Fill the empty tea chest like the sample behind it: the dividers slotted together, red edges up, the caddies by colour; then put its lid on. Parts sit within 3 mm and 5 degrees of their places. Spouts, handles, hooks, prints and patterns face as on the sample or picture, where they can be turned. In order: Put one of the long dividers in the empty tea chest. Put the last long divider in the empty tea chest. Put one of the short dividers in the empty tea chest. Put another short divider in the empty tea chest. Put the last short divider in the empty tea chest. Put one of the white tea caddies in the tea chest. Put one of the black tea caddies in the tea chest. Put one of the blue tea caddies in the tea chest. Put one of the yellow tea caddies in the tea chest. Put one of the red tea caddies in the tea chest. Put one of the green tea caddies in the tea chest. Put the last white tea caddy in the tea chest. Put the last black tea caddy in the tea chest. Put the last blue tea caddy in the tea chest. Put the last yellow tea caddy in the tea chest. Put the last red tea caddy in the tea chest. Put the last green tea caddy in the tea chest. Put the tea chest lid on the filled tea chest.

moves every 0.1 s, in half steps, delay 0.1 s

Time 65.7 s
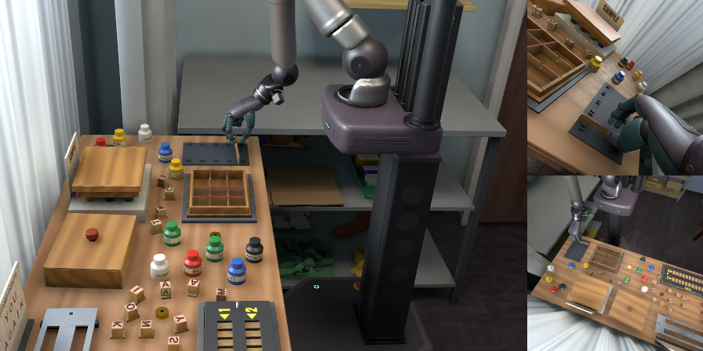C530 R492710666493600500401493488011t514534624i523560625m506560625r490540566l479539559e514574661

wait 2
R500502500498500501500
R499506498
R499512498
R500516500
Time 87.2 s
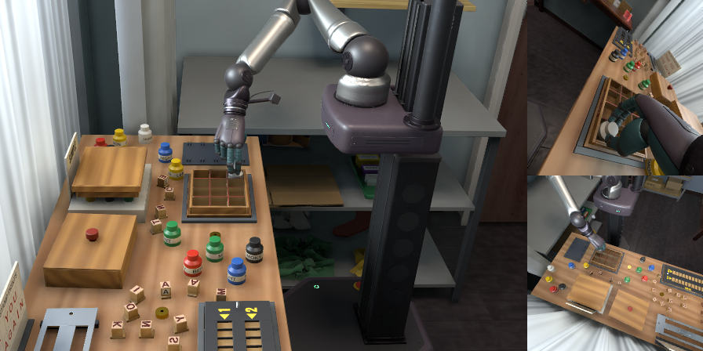C530 R492708623500600499488499401022t515527624i524564626m506564625r490542556l478542551e536617716

Rr501497503l500500503
Rt500498500i500503500m500503500r500499506l500499504
Rr500500504
R502490499r500500503l501497504
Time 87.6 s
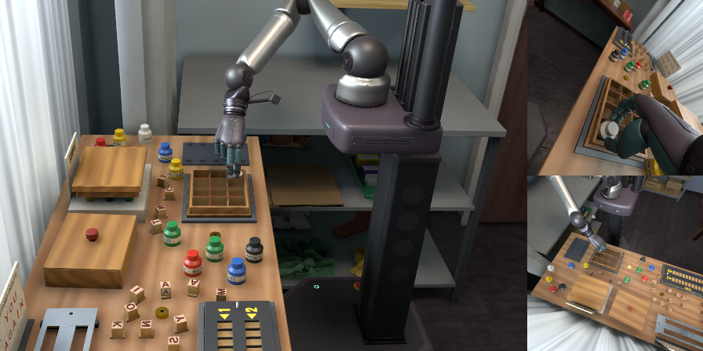C530 R492708623500600499488499401032t514523624i524570626m506570625r490540561l478541555e536617716

R503472497r500500502l501498503
R506456473t501501500r500500502l501499503e496474493
R513450435r500500502
R521458395500502500500r500500502
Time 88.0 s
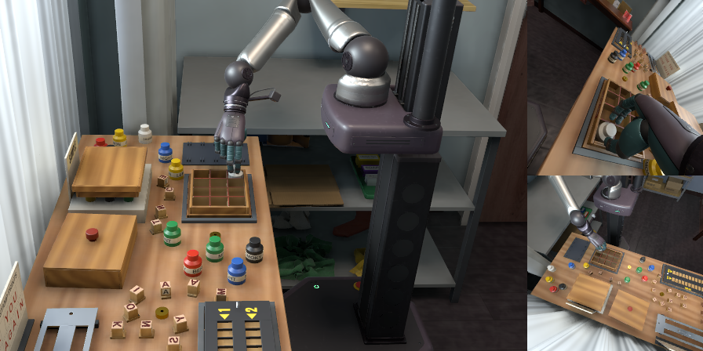C530 R493704621500600499488499401032t515523624i524570626m506570625r490540564l479539558e535614715

R526472366r500500502l500500501
R530486352500504500500
R530494345500504500500e376378315
R529498354e398374293
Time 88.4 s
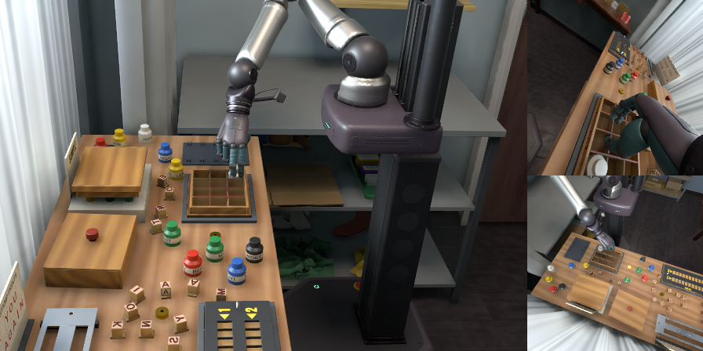C530 R496700602501600500487500401031t515523624i524570626m506570625r490540566l478539560e517599696

R525498370e429378285
R525498389498502501500e468376271
R521496397e498386265
R523494388498504501500e518404261
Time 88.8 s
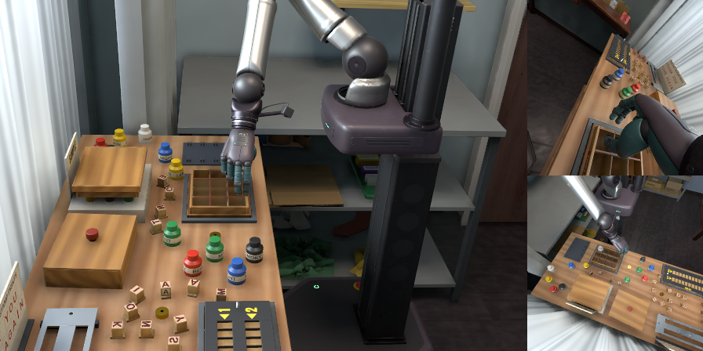C530 R500701582501600500486500401031t515523624i524570626m506570625r490540566l478539560e508580662

R524492371499504503500e530432274
R525494355e536458291
R525496349499504503500e541478315
R528498357e541494340
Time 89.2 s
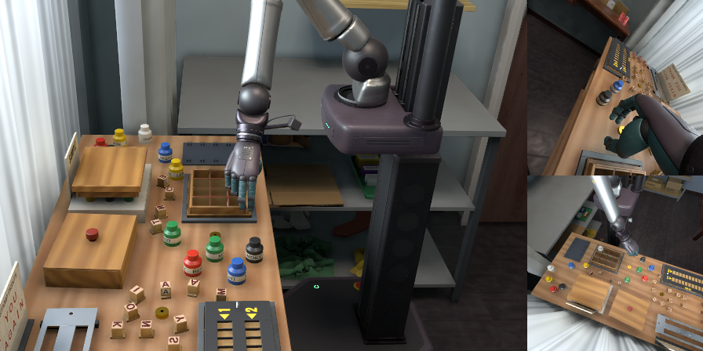C530 R503700563500600500484500401031t515523624i524570626m506570625r490540566l478539560e513572629

R526504372e537504366
R521514407501502502500e526512397
R514524445e515516424
R507522475e508514451
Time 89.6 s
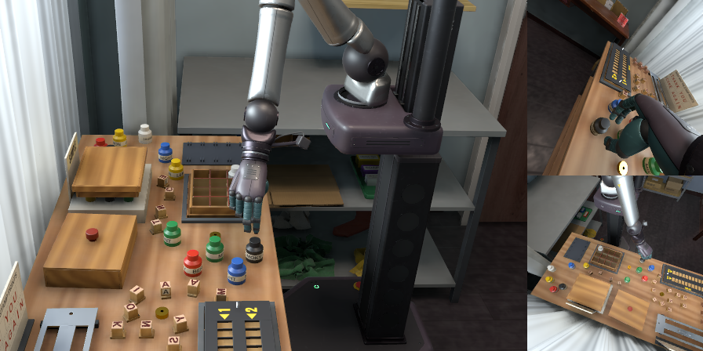C530 R506702544500600500482500402031t515523624i524570626m506570625r490540566l478539560e517573612

R504514492
hold
hold
hold
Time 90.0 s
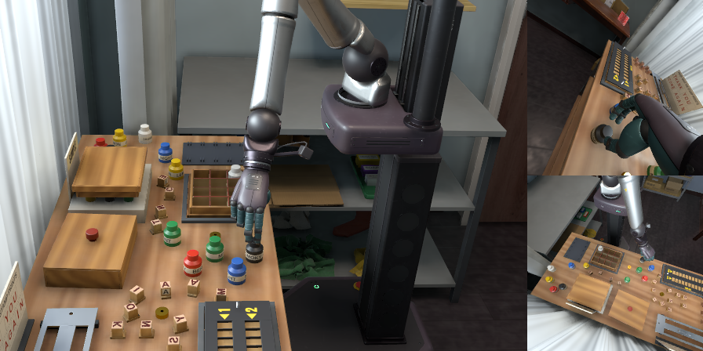C530 R507704542500600500482500402031t515523624i524570626m506570625r490540566l478539560e518574609

hold
hold
R503498503
hold
hold
R501498504
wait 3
R501504504
R499512504
